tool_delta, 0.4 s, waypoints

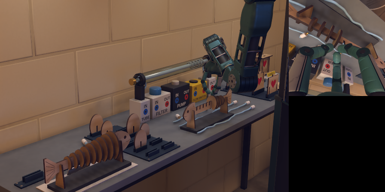R 294 573 1975, -13 99 11, -65 0 -76, 10, tips 0 -17 152, 9 5 150, -10 6 151. Base. Camera 711, 0 29 96, 100 0 0

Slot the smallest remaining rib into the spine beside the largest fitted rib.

R502513508499500499506t500500500i505503501m497502501 B500500500
